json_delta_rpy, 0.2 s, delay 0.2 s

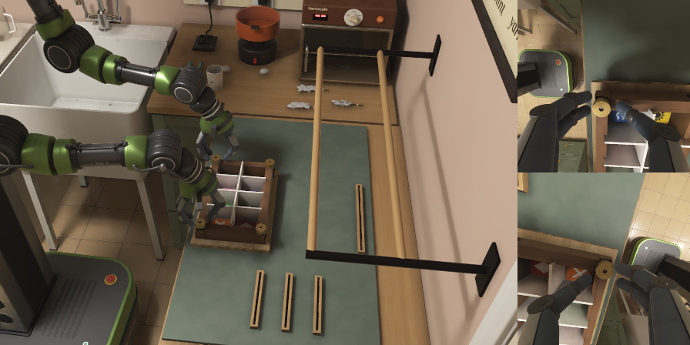R 602 -119 91, -3 -1 -100, -94 -33 4, 33, tips 0 -26 145, 12 25 147, -12 25 147. L 601 119 85, -4 1 -100, 100 -5 -4, 34, tips 0 26 145, 12 -25 146, -12 -26 147. Base. Camera 851 -977 1091, -9 72 -69, 99 13 1

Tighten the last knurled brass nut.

{"right": {"position": {"x": 2.3, "y": 0.4, "z": 7.3}, "rotation": {"roll": 0.5, "pitch": -0.1, "yaw": 11.0}, "grip": 0.27}, "left": {"position": {"x": 0.9, "y": 0.1, "z": 14.3}, "rotation": {"roll": 0.0, "pitch": -0.5, "yaw": 5.9}}}
